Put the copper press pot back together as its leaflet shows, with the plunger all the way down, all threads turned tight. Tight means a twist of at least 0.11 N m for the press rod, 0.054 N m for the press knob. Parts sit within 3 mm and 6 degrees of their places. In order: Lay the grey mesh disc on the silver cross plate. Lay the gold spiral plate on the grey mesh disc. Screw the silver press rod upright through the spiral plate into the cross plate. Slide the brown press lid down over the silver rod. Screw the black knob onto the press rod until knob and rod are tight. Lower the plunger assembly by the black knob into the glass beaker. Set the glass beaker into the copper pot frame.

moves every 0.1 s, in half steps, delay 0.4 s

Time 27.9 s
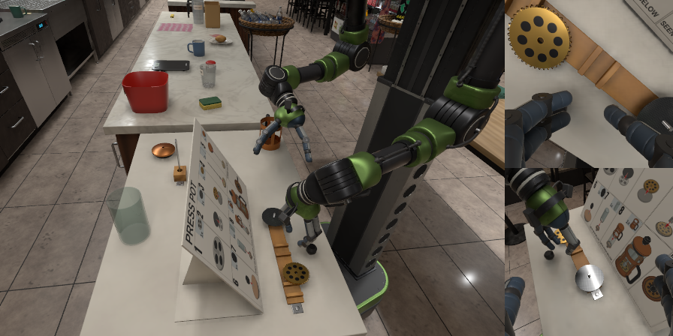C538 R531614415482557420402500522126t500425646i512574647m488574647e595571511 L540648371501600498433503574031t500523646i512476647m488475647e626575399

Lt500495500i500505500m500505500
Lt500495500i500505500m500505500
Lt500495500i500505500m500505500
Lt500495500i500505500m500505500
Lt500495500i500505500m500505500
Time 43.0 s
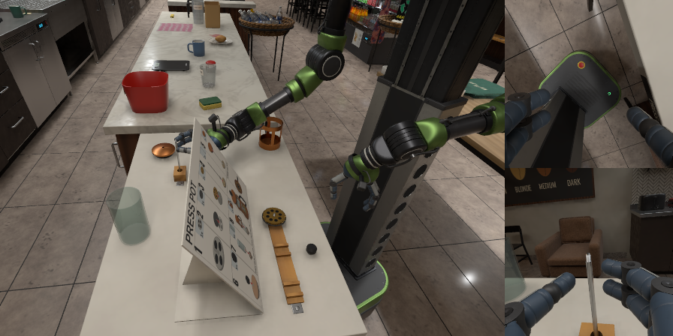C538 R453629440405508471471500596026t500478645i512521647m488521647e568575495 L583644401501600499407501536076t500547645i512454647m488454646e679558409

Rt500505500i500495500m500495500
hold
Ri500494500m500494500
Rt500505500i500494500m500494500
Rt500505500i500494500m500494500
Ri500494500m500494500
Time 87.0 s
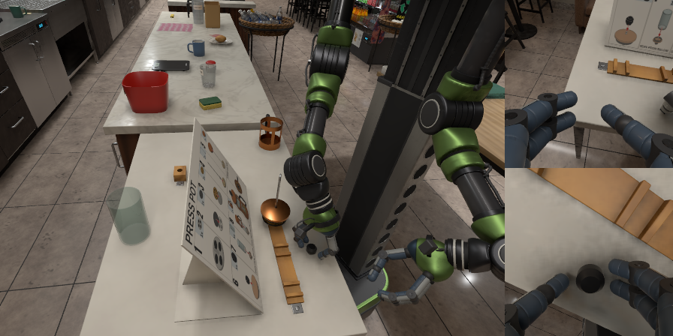C538 R551656366500600500430500571039t500471645i512528646m488528646e561564454 L579639332421557479475500597024t500521646i512480647m488480646e626575406

Rt500504500i500496500
Rt500504500i500496500m500495500
Rt500504500i500496500m500495500
Rt500504500i500496500m500495500
Rt500504500i500496500m500495500
Rt500504500i500496500m500495500
Rt500504500i500496500m500495500
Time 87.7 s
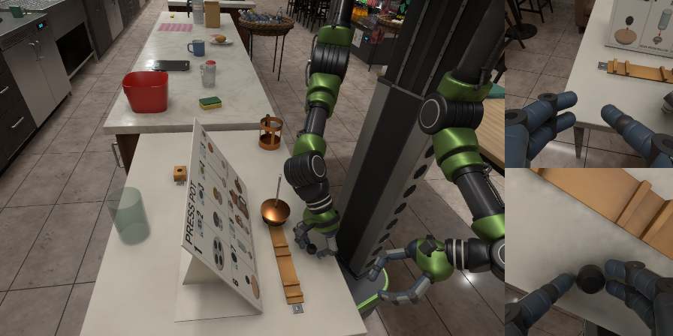C538 R552656366500600500430500571030t500476645i512524646m488524646e561564454 L579639332421557479475500597024t500521646i512480647m488480646e626575406

Rt500501500i500501500m500499500
Rt500505498i500497499m500496498
Rt500510496i500493498m500493497
Rt500513495i500490497m500490496
hold
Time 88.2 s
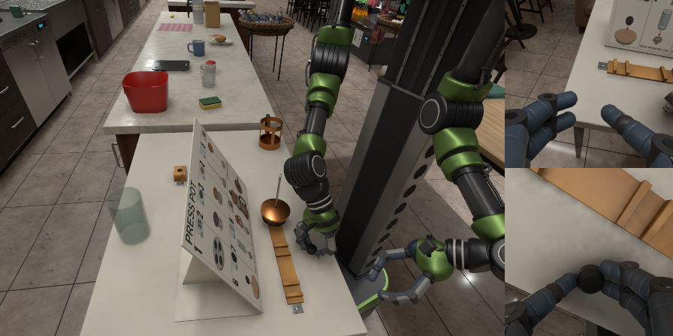C538 R551656366500600500430500571021t500480646i512519647m488518647e561564454 L579639332421557479475500597024t500521646i512480647m488480646e626575406

Ri500490497m500489497
hold
hold
R499492502
R499482502
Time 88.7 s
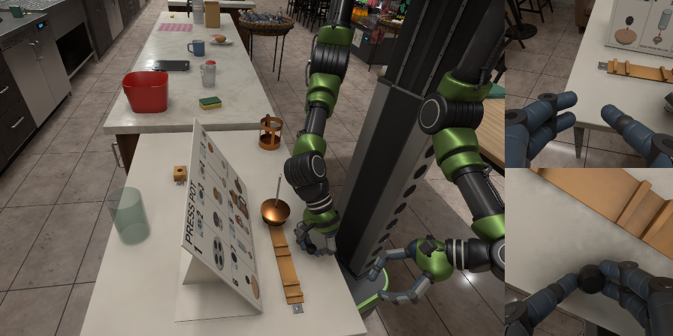C538 R552656366500600500430500571019t500482645i512518646m488518646e561564454 L579639332421557479475500597024t500521646i512480647m488480646e626575406

R495466503
R490450506500498500500
R475432508500494500500
R458416509500492500500
R438404514500488500500
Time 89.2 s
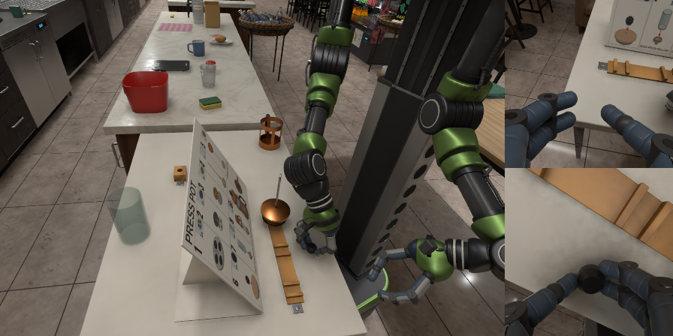C538 R551654366500600500430500571019t500482645i512518646m488517647e561564455 L579639332421557479475500597024t500521646i512480647m488480646e626575406

R423398516502486501500
R414394517502484501500
R410392516502482501500
R410392518500482500500
R410394516500482500500
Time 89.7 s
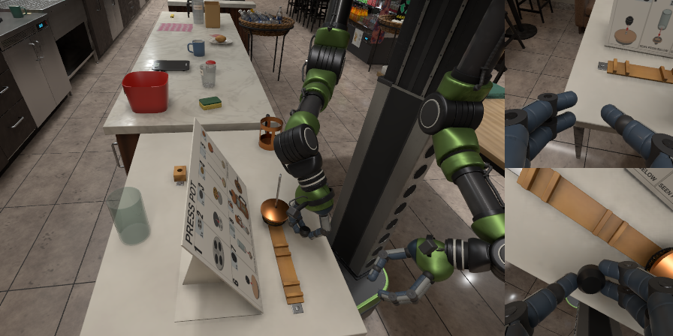C538 R541635368500600500425501566019t500482645i512518646m488517647e559566460 L579639332421557479475500597024t500521646i512480647m488480646e626575406

R418402517502484501500
R427414515502486501500
R447436512502490501500
R464456509500492500500
R482474505
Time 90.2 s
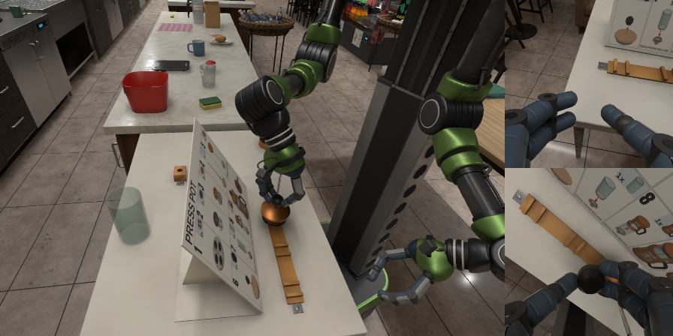C538 R523614371500600499417501556019t500482645i512518646m488517647e552564457 L579639332421557479475500597024t500521646i512480647m488480646e626575406

hold
hold
hold
hold
B496498500
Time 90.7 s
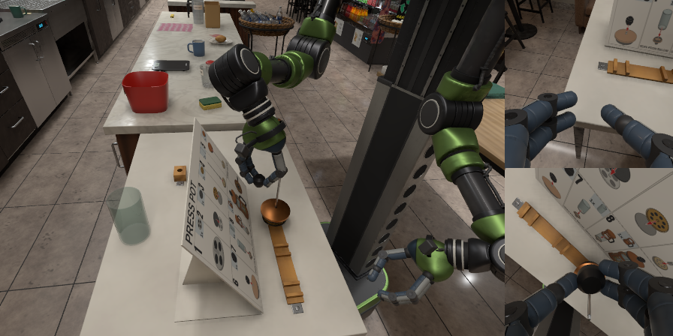C538 R513603373500600500414500551019t500482645i512518646m488517647e545560453 L579639332421557479475500597024t500521646i512480647m488480646e626575406

B485493500
R503498505500500500500 B472486501
B462481501
B458479501
B461481501
B472487501
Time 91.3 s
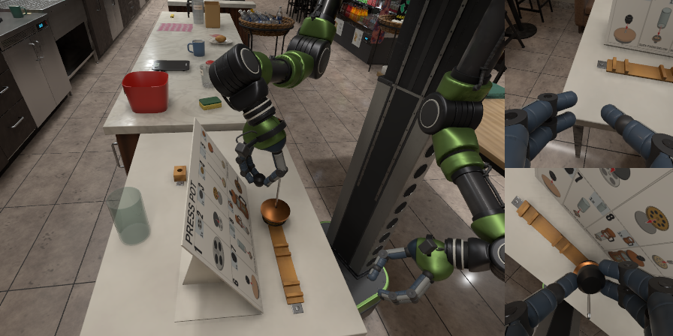C538 R515603375500600500414500551019t500482645i512518646m488517647e549560459 L580640334421558480475500597024t500521646i512480647m488480646e630575412

B488494501
hold
hold
hold
hold
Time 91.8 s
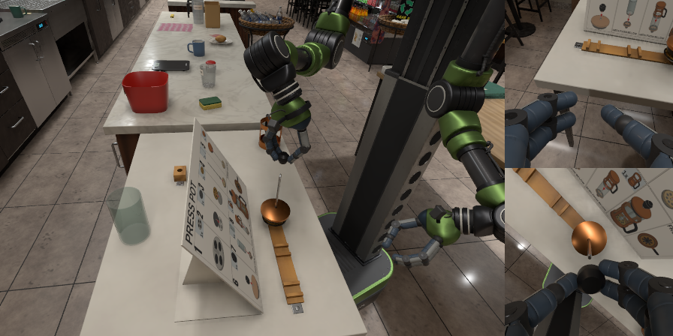C538 R530601396500600499414500550019t500482645i512518646m488517647e560559474 L595638355420556478474501597024t500521646i512480647m488480646e641575428

hold
hold
hold
hold
hold
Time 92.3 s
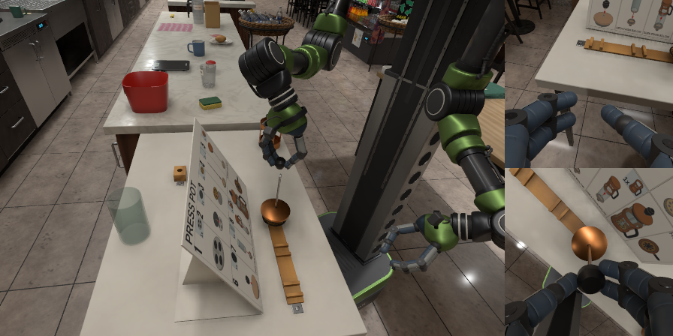C538 R527603392500600500414500550019t500482645i512518646m488517647e560560474 L593639351421557479474500597024t500521646i512480647m488480646e641575427

R498500499
hold
R505498505t500510497m500489496
R505508505
R503520505499500502500
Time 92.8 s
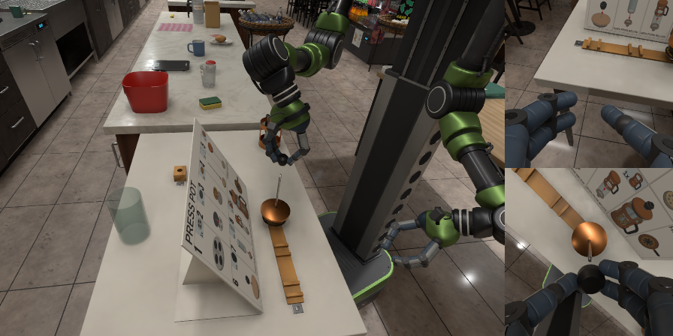C538 R528603392500600500414500550019t500482645i512518646m488517647e559559473 L594639352421557479474500597024t500521646i512480647m488480646e641575427

R501532504501500502500
R501538502
R501532502501500502500
R503524503
R503514505
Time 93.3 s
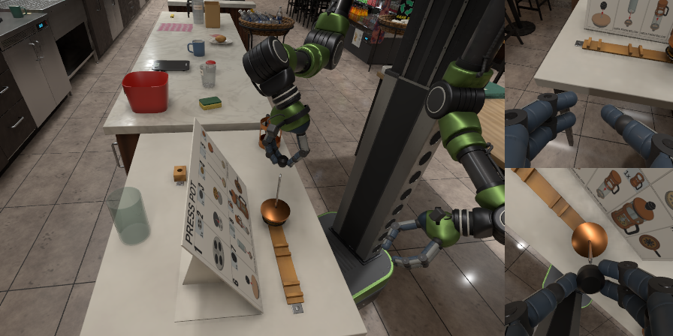C538 R528604393500600500414500550019t500481645i512518646m488517646e560560474 L594639352421557479474500597024t500521646i512480647m488480646e641575427

R503512505
R501508504
R499506502
R499502502
hold
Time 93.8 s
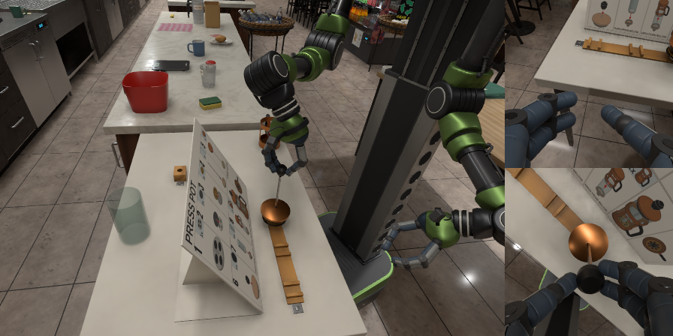C538 R528611393498600501414498550019t500481645i512518646m488517646e561560474 L594639352421557479474500597024t500521646i512480647m488480646e641575427

hold
R501502502500530500500
R501502502500562500500
R499504502500594500500
R499506504500610500500
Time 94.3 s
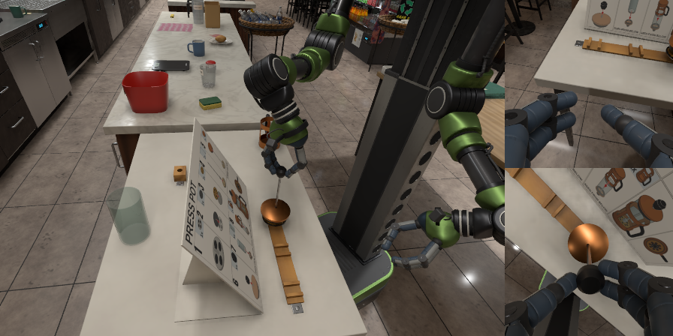C538 R528612393498600501414498550019t500481645i512518646m488517646e560560474 L594639352421557479474500597024t500521646i512480647m488480646e641575427

R499506504498620499500
R499504502498622501500
R499504502498614501500
R499504502499596502500t500508497i500493497m500493497
R499500502499562502500t500503499i500498499m500497499
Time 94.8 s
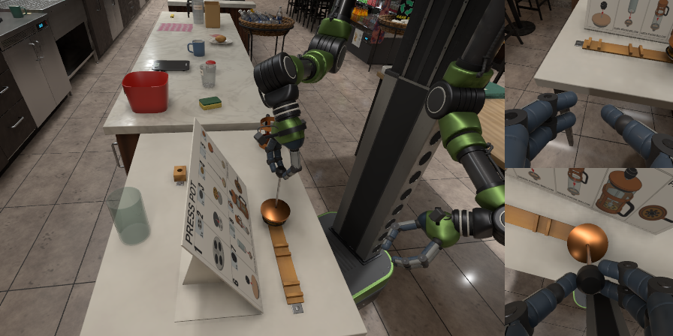C538 R528612393500600502463498593018t500481645i512518646m488517646e566565481 L594639352421557479474500597024t500521646i512480647m488480646e641575427

R499496502t500499500i500501500m500501500
Rt500498500i500502500m500502500
Rt500497500i500503500m500503500
R501498504500502500500t500496500i500504500m500504500
Rt500493500i500507500m500508500
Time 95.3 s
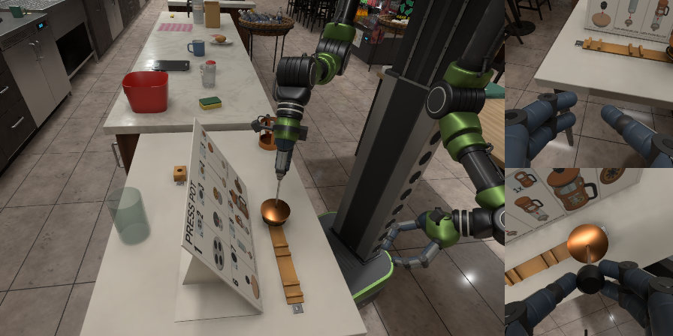C538 R528612393501600502525498597020t500480645i512518646m488518646e571568485 L594639352421557479474500597024t500521646i512480647m488480646e641575427

Rt500495500m500506500
R501498502
R501498502502496501500
R502498499513476497500
R503500497528450497500
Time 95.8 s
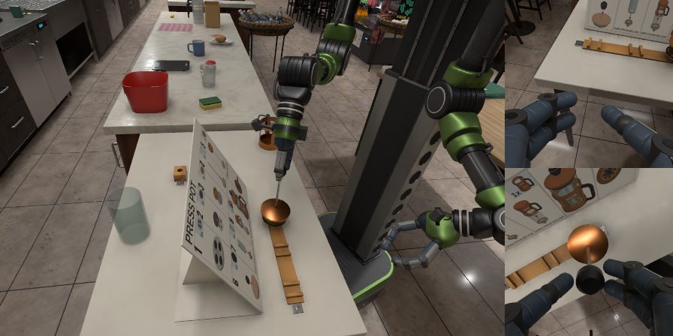C538 R528612393501600502526498596034t500474645i512525646m488525646e571568485 L594639352421557479474500597024t500521646i512480647m488480646e641575427

R504500495542416499500
R507500496546390505500
R509498498546376513500
R510500501544370521500
R511500505539368530500
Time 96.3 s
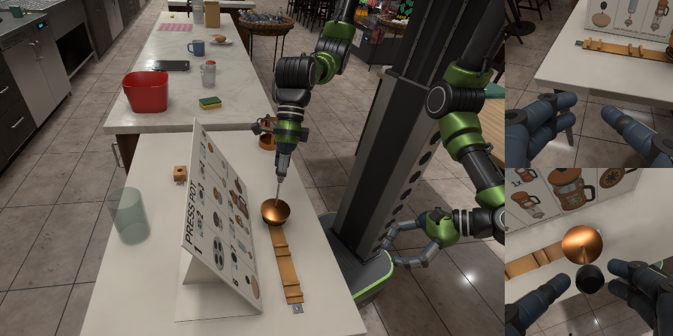C538 R528612393500599513507487599036t500473645i512527646m488526646e569566481 L594639352421557479474500597024t500521646i512480647m488480646e641575427

R512500508532368534500
R509500511518368526500
R505500512506370514500
R501500513501370504500
R499500512500368500500
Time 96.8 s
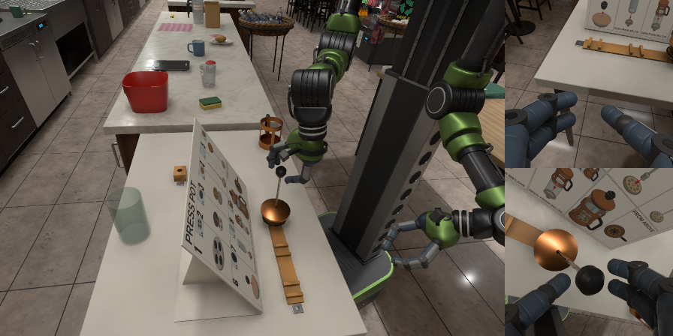C538 R529613393456585527428448546036t500473645i512527646m488526646e570559468 L594639352421557479474500597024t500521646i512480647m488480646e641575427

R497498512500368500500
R497498512500368500500
R497498510500368500500
R495500509502368501500
R492500506502368501500
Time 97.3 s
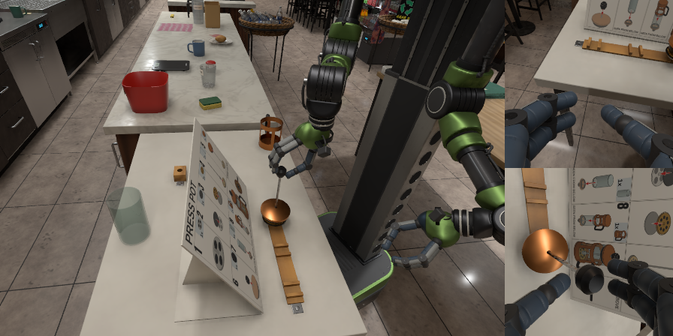C538 R529613394446582480423443472036t500473645i512527646m488526646e575566479 L594639352421557479474500597024t500521646i512480647m488480646e641575427

R490500506500368500500
R491498504500368500500
R491498502500368500500
R492498500499368502500
R492498498500366500500
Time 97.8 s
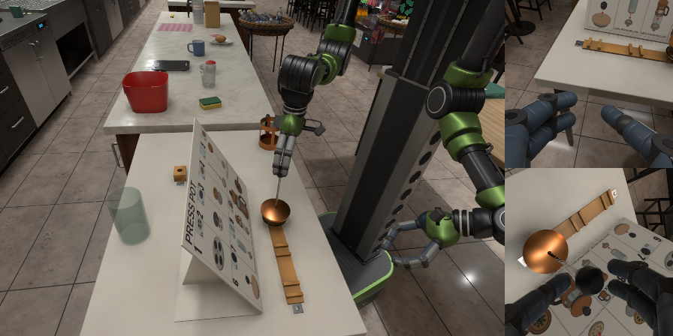C538 R528613394489582444484443420036t500473645i512527646m488526646e572569487 L594639352421557479474500597024t500521646i512480647m488480646e641575427

R495498496500366500500
R495498495499368502500
R497498495499368502500
R500498494499368502500
R502496494499368502500
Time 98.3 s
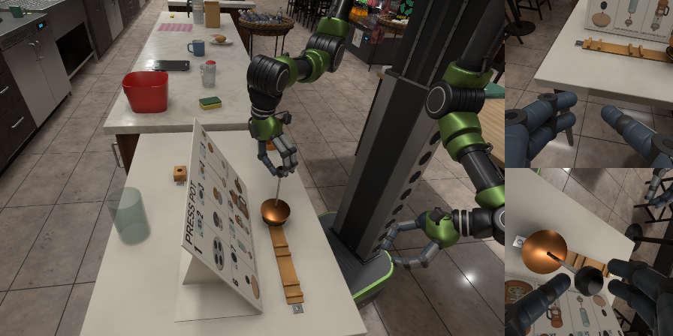C538 R527613394543582462560442445036t500473645i512527646m488526646e563563479 L594639352421557479474500597024t500521646i512480647m488480646e641575427

R504496493499372502500
R504496495500390500500
R505498497500414500500t500503500i500497500m500496500
R502498501498448499500t500504500i500496500m500495500
hold
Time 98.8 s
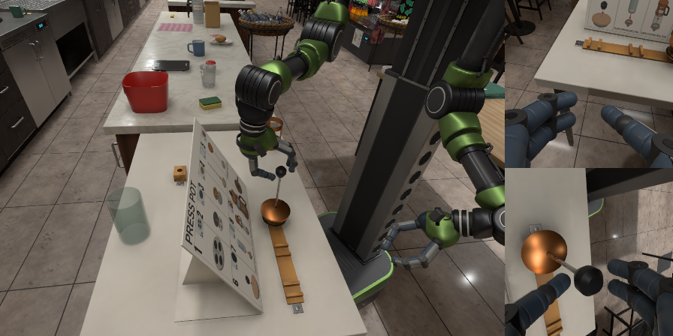C538 R527613393553582522576442531036t500473645i512527646m488526646e555548460 L594639352421557479474500597024t500521646i512480647m488480646e641575427

Rt500504500i500496500m500495500
Rt500504500i500496500m500495500
Rt500504500i500496500
Rt500501500i500496500m500495500
Rt500499500i500496500m500501500
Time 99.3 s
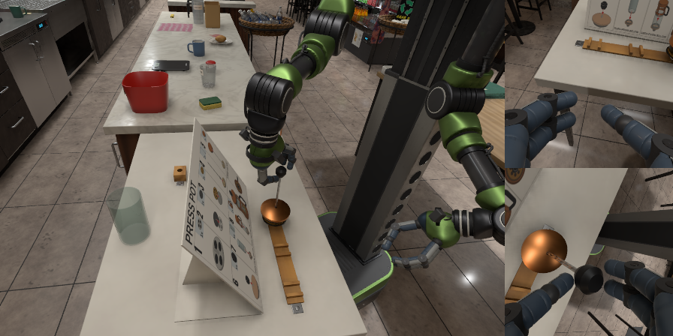C538 R527613392541582541558442558029t500476645i512523646m488522646e555544456 L594639352421557479474500597024t500521646i512480647m488480646e641575427

Rt500501500i500501500m500499500
Rt500507498i500498499m500496498
Rt500512496i500494498m500491497
Ri500493498
Ri500492498
Rm500491497
Rt500510497
hold
